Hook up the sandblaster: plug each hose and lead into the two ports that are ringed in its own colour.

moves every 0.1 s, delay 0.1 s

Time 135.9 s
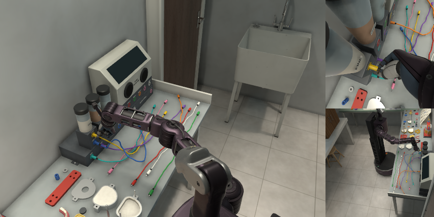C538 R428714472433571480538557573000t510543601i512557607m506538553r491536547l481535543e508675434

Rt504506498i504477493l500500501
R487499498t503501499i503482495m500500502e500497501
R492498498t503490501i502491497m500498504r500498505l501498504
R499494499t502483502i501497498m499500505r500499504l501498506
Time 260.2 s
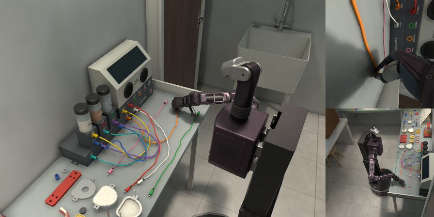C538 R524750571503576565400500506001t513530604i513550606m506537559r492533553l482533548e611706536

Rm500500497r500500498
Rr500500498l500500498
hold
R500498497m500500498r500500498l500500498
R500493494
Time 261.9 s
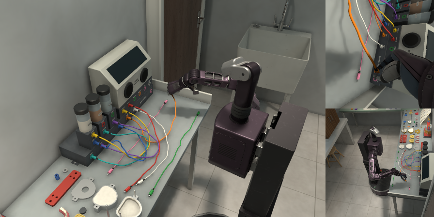C538 R514721567482576562409511459002t513529604i513549606m506538552r491536547l482535542e607692543

R477494495502482497500t504528486i506472485
R475497494502483497500t503525488i505475487
R474499494502483497500t502517494i503483493
R473502494503482497500t501513496i502486495
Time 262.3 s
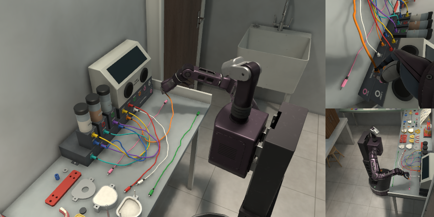C538 R502718565468577556426517435002t513529604i513549606m506538552r491536547l482535542e592695544

R471505495503482497500
R471507498503483497500
R472510503503485498500
R474513507503486498500
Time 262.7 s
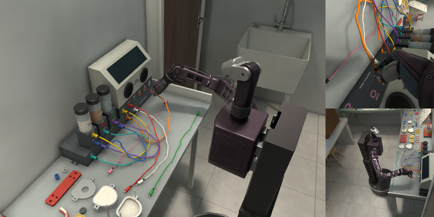C538 R491720564459576550444522420003t513529604i513550606m506538552r491536547l482535542e581697544

R477512509503490499500t502515495i503484494
R481509509502493499500t502518493i503481492
R487505506t502520491i504479490
R492502503501499500500t502518493i500480491
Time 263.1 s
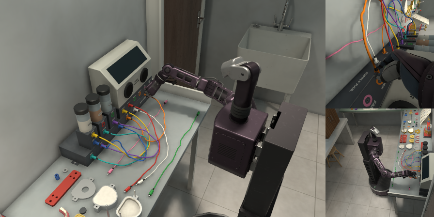C538 R481725568453576545458525413002t513529604i517550606m506538552r491536547l482535542e567697541

Rt504511496i494485493
Rt508511497i498485494
Ri500486494
Rt505514495i502487495
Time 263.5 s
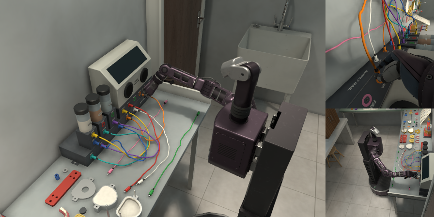C538 R478726569453576545459526413003t512528604i513549606m506538552r491536547l482535542e564697540

hold
Rt499515495
hold
R500499498
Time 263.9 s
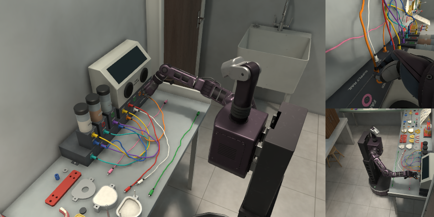C538 R478726569453575545458526413003t516529604i513549606m506538552r491536547l482535542e564697540

R499499499500499500500
R497498499499497499500e494493500
R496498500499496499500e490490501
R496498500500496498500e490491499
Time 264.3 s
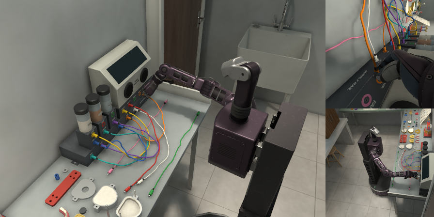C538 R478726569452576543461526412003t515529604i513550606m506538552r491536547l482535542e562694540

R496498499500497499500t498513495e492492500
R497498499500498499500e494493500
R498499500e495494500
R496499500500499500500e494495499
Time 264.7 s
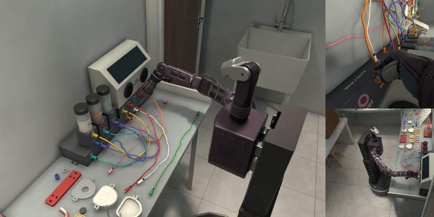C538 R476726569452577541465526410003t514529604i513550606m506538552r491536547l482535542e559692540

R497499501e495496499
R497498501t500515495i503484494
Rt500517494i504481493
Rt500520492i504479491
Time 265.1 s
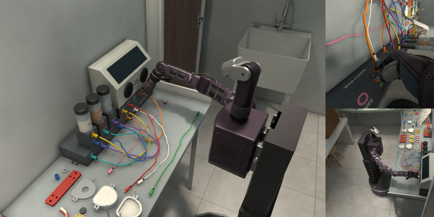C538 R475725570451577541466526410002t514529604i513550606m506538552r491536547l482535542e557690540

Rt500522490i503475488
R499500499t500525489i502473486
Rt501527487i505471484
hold
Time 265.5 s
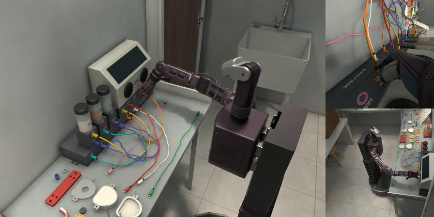C538 R475725570451577541466526410002t514530604i514550606m506538552r491536547l482535542e557690540

R497500501
R496500502
R495500502
R495500503
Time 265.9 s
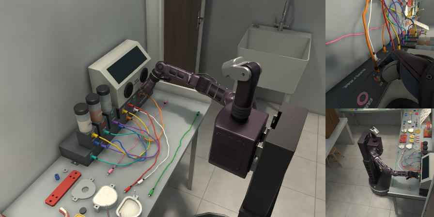C538 R475725570451577540466526410001t515530604i513550606m506538552r491536547l482535542e556690539

R494500503
R494500503
R494500503t500525488i506470484
hold
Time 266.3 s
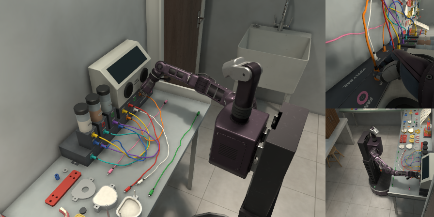C538 R474725571452578540466526409001t515531603i513550606m506538552r491536547l482535542e554689539

hold
R497500501t499519492i504476489
R499499499t499507498i501491497
Rt500499500i500501500
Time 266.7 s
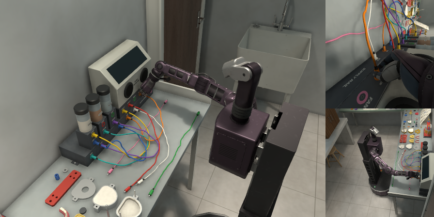C538 R474725571451578540466526410001t515531603i514550606m506538552r491536547l482535542e555689539

Rt500497500i499503500
Rt500495500i499504500
R500500499500501500500t498493500i499505499m500499504r500498502l501498502
R504499497500503500500t498495500i500503499m500499503r500498503l500498504
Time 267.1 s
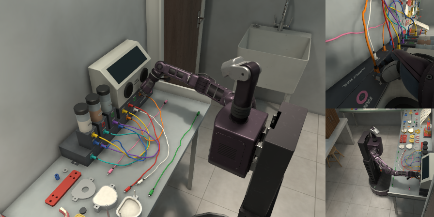C538 R474725571451577541466526410006t515527604i513554606m506538552r491536547l482535542e555690539

R508499494500504500500i500501499m500499506r500498505l500499503
R509500493500505500500t499500501m500500503l500499505
R508500494500505500500t499500501i500499500m500498504
R505500495m500499503r500500502
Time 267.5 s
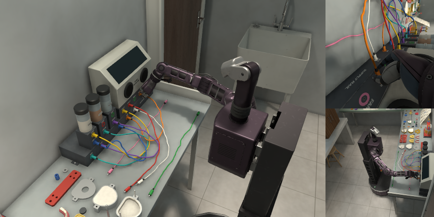C538 R476726570454577543461526412011t514523604i513556605m506537558r492534552l482533546e561691541

Rm500499503
Rr500500502l500500501
Rr500500502
Rm500501501
hold
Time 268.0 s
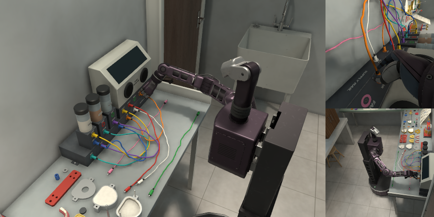C538 R477726569455578544459526413011t513523605i513556605m506536561r492534555l482532550e563692541

hold
R501499498m499501501
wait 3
Rt500506500i500496500
R500500498
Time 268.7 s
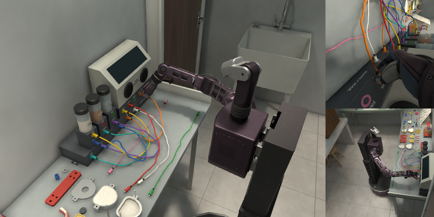C538 R478726569455578544459526413011t513523605i513556605m505537562r492534555l482532550e563692541

Rt500506500i500495500
Rt500505500i501495500
Rt500505500i501495500
Rt500505500i501495500
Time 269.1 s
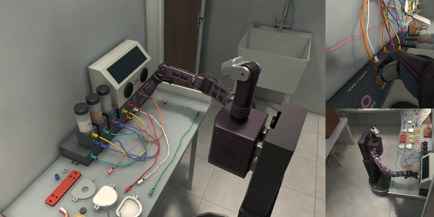C538 R478726569455578544459526413001t513530605i513550605m505537562r492534555l482532550e563692541

Rt499501499i500495500
Rt500506498i500495498
R501499500t500511496i501490496m500500498r500500499l501501499
R501498501t501516495i502487495m501500497r500500497l501500498
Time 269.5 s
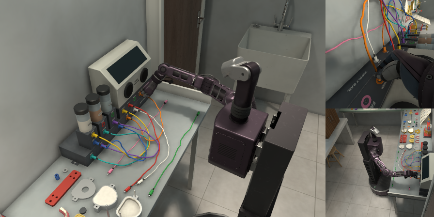C538 R478726569455578544459526413000t513531605i513548606m505537562r492534555l482532550e563692541

R499498501
R498498500m500500497l501500498
R496498501m500500497r500500498l501500498
R494499502r500500498
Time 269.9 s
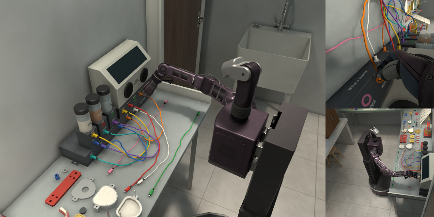C538 R478726569455578544459526413000t513533605i513548606m505537559r492534552l483533547e563692541

R492499502m500500497r500500498l500500498
R492499503
R493500503m500500498r500500498l500500498
Rm500500498r500500498l500501498
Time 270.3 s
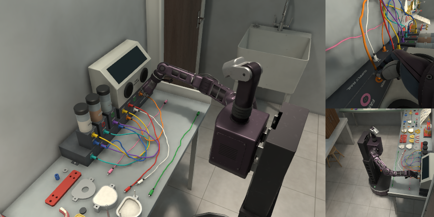C538 R477725569455578544459526412000t516533605i513548606m505537556r492533550l482533545e560691541

hold
hold
Rt498516494i503483493m500501498r500501499l500501499
R493500503t499517493i504482492
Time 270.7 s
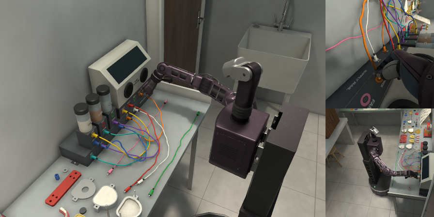C538 R477725569455578544459526412000t516533605i513548606m505537554r492533548l482534544e560691541

R491500503
R490500504r499501499l500501500
R489500505
R490501505
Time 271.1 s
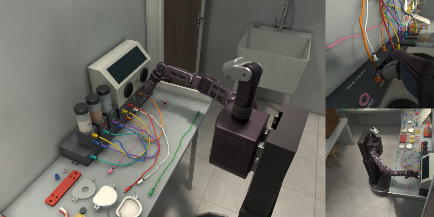C538 R476725570455578544459526412000t517533605i513547605m505538553r492535547l482535543e559691540

hold
hold
hold
hold
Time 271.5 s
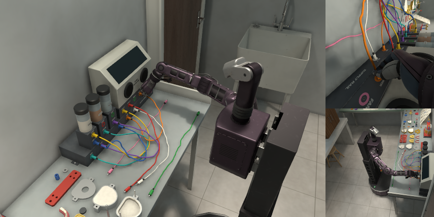C538 R476725570455578543460526412000t517533605i514547605m505538552r491535547l482535543e558691540

hold
R494501502t497515494i502485494m500499501r500501500
R498498500t496506497i501494497m500500502r500500503l500500502
R503492496t496495499i500504500m500497506r500499506l501497504
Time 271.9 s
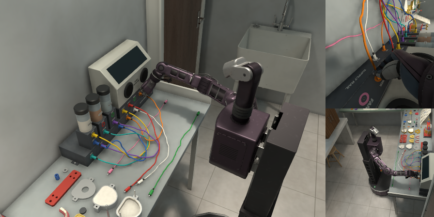C538 R476725570455578544459526412000t517533605i513547605m505538553r491535547l482535543e558691540

R509485492t496491499i499508500m500499508r500499505l501497505
R519477486500503501500t498490500i499510501l501498505
R527472482498505502500t499493501i499506501r500500502l500500503
R534470480497508502500m500500502
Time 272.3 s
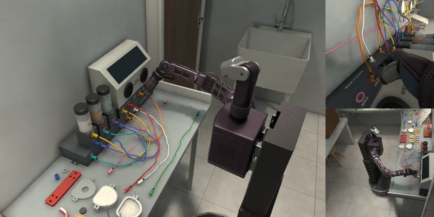C538 R481718566455577545456525414009t513524604i513555605m506537561r491534553l482532549e566691543

R537471480496510502500r500500502e545490509
R535473481496510502500t500501500
R530477483496509502500
R524482486496508502500
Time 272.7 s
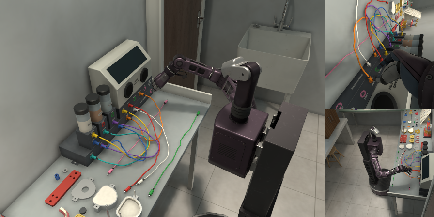C538 R496706558459578547444519420010t513523605i513556606m506536562r491534555l482533550e584687546

R518487490497506501500
R510493494
R503497498
R500499499
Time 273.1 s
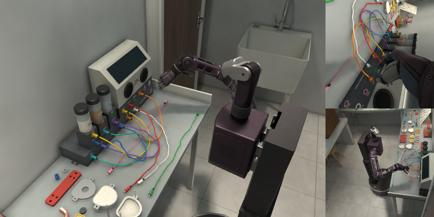C538 R503701555461579548438516423010t513524605i513556606m506536562r491534555l482533550e593684547

hold
B500499500
B500492500
B501479499
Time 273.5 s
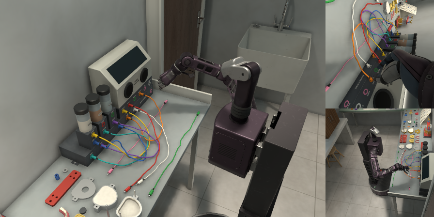C538 R503701555461579547438516423010t513524605i513556606m506536562r491534555l482533550e593684547

B502466499
B503459499
B502460499
B501469499
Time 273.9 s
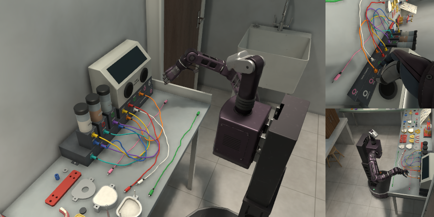C538 R511702569461579547438516423010t513524605i513556606m506536562r491534555l482533550e600684558

B501484499
hold
hold
hold
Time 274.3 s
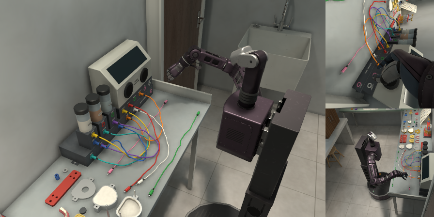C538 R513701574462579548438516423010t513524605i513556606m506536562r491534555l482533550e604684566

hold
hold
hold
hold
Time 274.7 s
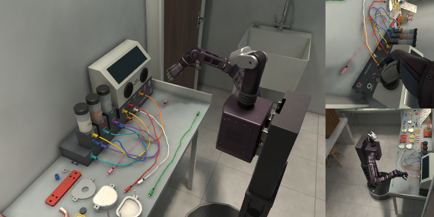C538 R514701574462579548438516423010t513524605i513556606m506536562r491534555l482533550e604684565

hold
R500500499
R499504499499503498500
R497510498497506496500
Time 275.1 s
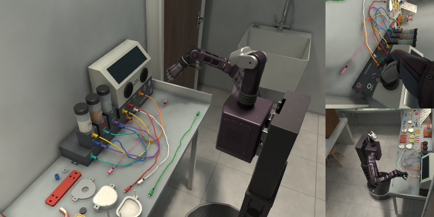C538 R514702574462579548437516424010t513524605i513556606m506536562r491534555l482533550e604684565

R495517497496510494500e492498501
R495523496496514492500e491497501
R494527496495518490500e487500500
R493531495496522489500e483500500
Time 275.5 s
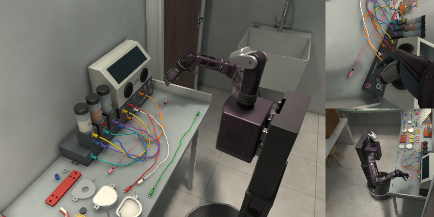C538 R512710574479585548427519434010t513524605i513556606m506536562r491534555l482533550e601684566

R493534496497525490500e481498500
R494534497499527491500e481496500
R495532498502529493500e479495499
R496529500505529496500e480493499
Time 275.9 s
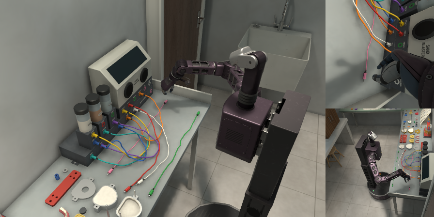C538 R510725573510588547411529465010t513524605i513556606m506536562r491534555l482533550e592683566

R496527502507529499500e479493498
R496523506509528502500e481491498
R496518508511526506500e480491497
R496514510512523508500e482491497
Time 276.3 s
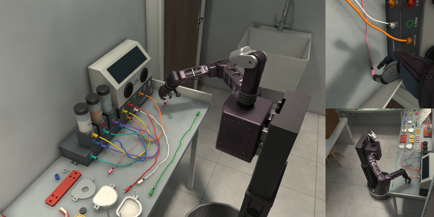C538 R509736575530583548405530508010t513524605i513556606m506536562r491534555l482533550e583680565

R497510511512519510500e484490497
R497505512512515511500e486491497
R497502510510512511500e488492497
R498500508508509509500e492491498
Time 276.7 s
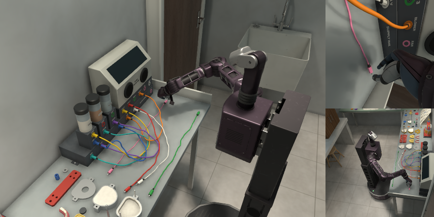C538 R508740581532578554408512537010t513524605i513556606m506536562r491534555l482533550e576676563

R499499507506506507500e494492499
R499499504504504505500e496496498
R499498501502502503500
hold
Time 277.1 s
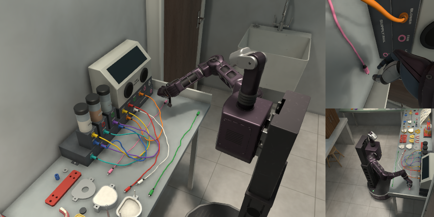C538 R507740584529577557411501545010t513524605i513556606m506536562r491534555l482533550e573673563

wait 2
R501500499
hold
R501500499501499499500
hold
R500499499500500500500
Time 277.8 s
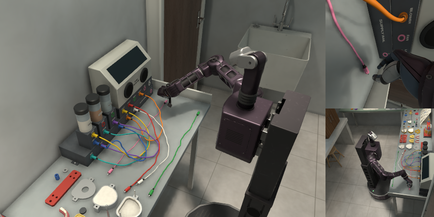C538 R507740584529576558411500545010t513524605i513556606m506536562r491534555l482533550e573673563

hold
hold
R500504499
R499510499501500500500
R499515499
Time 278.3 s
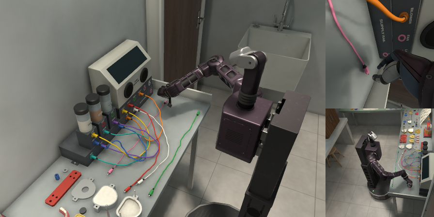C538 R507741584529577557411500545010t513524605i513556606m506536562r491534555l482533550e573674563

R498517498
R499516498
R500512499
R500508499
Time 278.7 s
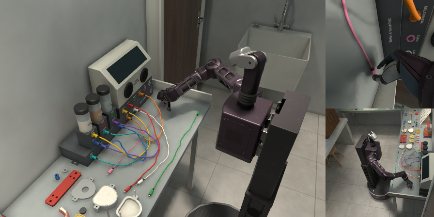C538 R506748584529576558411500545010t513524605i513556606m506536562r491534555l482533550e571679561

R500505499
hold
hold
hold
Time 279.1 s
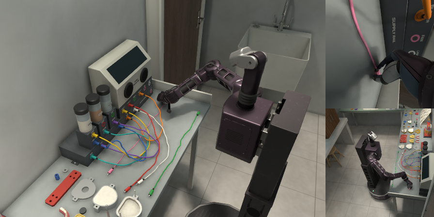C538 R506750584529576558411500545009t512524605i512556606m506536562r491534555l482533550e570680561

Rt501505500i501493500
hold
Rt501505500i501492500
R501502499500501499500t500505500i501491499
Rt500501500
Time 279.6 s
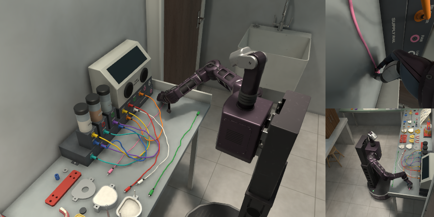C538 R506750584529576558411500545004t513528605i513552607m506536562r491534555l482533550e570680561

Rt501511496i503484494m500500499
Rt503522490i505475488m500500497r500500498l500500498
Rt504530485i507469482l501500498
Rt504529486i506470484m500500497r500500498
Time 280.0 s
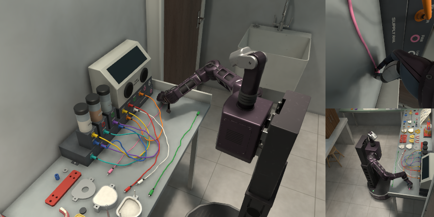C538 R506750584529576558411500545001t513530604i513550606m506536560r491534553l482533548e570680561

Rm500500497r500500498l501501498
Rr500500498
Rm500500497r500500498l500500498
hold
R501500497i507469483m500500497r500500498l500500498
R500496495
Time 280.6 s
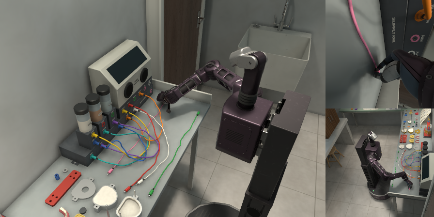C538 R506750584530576558411500545001t513530604i513550606m506537556r491534551l482533546e570680561

R498488493
R496479490500499500500t503521491i505476489m500501498r500501498l500501498e500486501
R499471492500498500500t502513496i503484494e505482503
R504463497500497499500r500501498
